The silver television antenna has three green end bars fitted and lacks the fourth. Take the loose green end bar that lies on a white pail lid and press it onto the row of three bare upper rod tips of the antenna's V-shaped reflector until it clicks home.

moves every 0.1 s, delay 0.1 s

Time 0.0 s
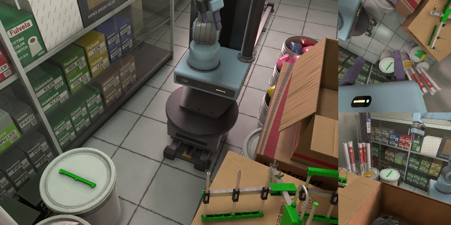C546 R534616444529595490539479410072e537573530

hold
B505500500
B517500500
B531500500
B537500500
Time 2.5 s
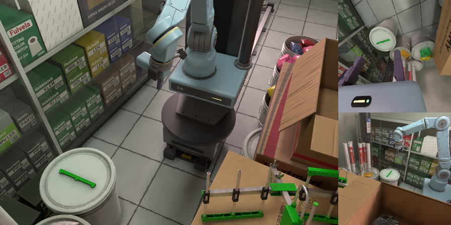C546 R486660426486599509583517446072e523579494

R467535497508484507500
R467535497508484506500
R468535496509484506500
R470534497509484505500
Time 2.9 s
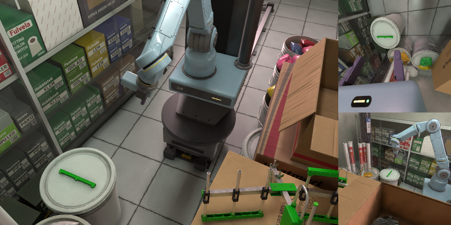C546 R471676425473595516591530471072e517584482

R470533497509484504500
R470532497509484504500
R471533497509484504500
R471533497509484503500
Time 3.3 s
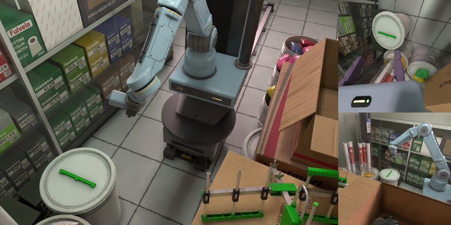C546 R458690423463591521593538499072e510593471

R471532497509484502490
R472533497510483501500
R472533498510483501500
R472532498510484501500
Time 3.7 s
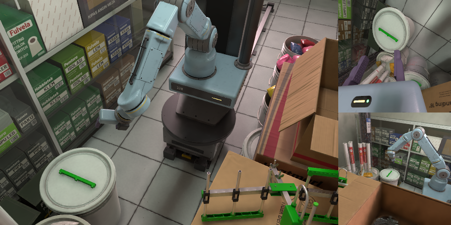C546 R446705423456586524589537528062e503603461

R473531498510484500500
R474532498510484499500
R474532499510484499500
R475532498509484499500
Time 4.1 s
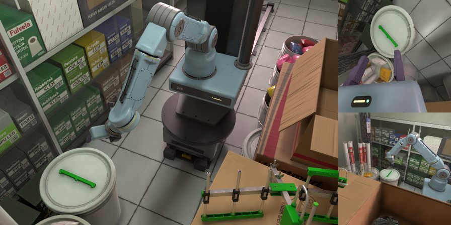C546 R434719422451583526579530553062e496615454

R475532499509484498500
R475532499510484498500
R476532499510484498500
R476533500510484497500
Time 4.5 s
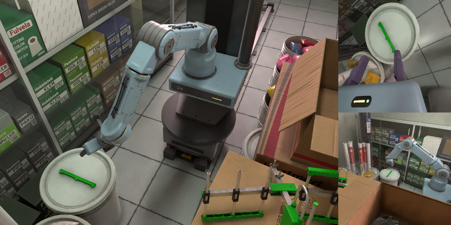C546 R424733422447581526564518575062e488628449

R477532501509484497500
R477533501509485497500
R477534501508486497500
R478535503505491498500
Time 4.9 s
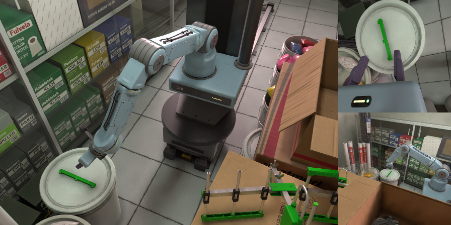C546 R413748422445580525545503589062e480642447

R480534503
R484530503
R489521503
R494510502
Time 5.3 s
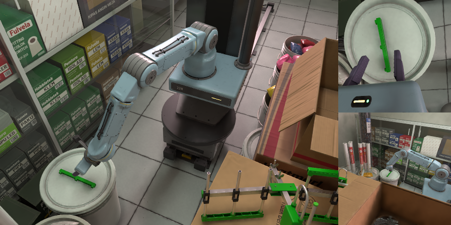C546 R406761424445580525541499591062e473656447

hold
hold
hold
R494506494500500500474
R487513490
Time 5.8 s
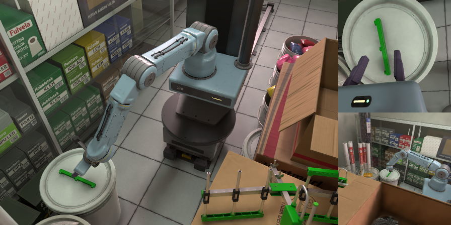C546 R405763424445580524541500591062e472659448

R482519490
R480520493
R480524497
R481524501
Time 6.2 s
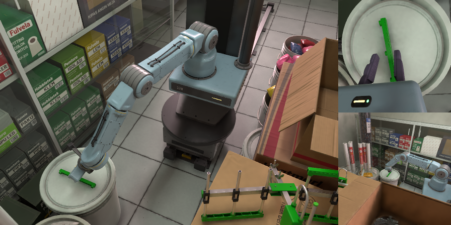C546 R399769420445580525541500591036e468672449

R486518503
R491513503
R494508502
R497505501
